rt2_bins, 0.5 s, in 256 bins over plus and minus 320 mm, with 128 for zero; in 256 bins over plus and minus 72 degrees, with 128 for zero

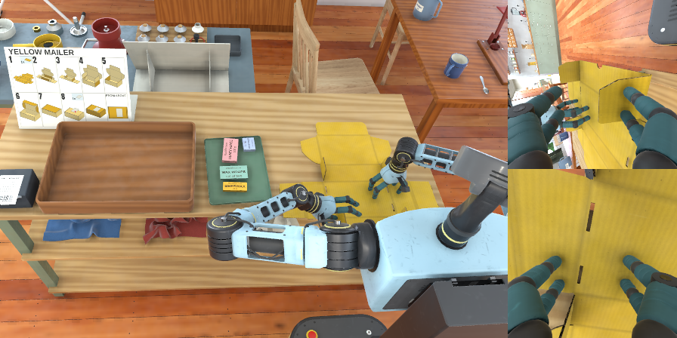R 475 -100 16, 0 0 -100, -20 98 0, 80, tips 18 -48 131, 19 48 131, -19 48 131, -19 -48 131. L 332 91 80, -1 -85 -53, 0 53 -85, 80, tips 19 48 131, 19 -48 131, -19 -48 131, -19 49 131. Base. Camera -372 525 1275, 60 -10 -79, -8 -99 7

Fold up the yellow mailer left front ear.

0 128 128 128 128 128 128 73 128 128 128 128 128 128 128 128 128 128 128 128 128 118 121 128 128 128 75 128 128 128 128 128 128 128 128 128 128 128 128 128 128 128
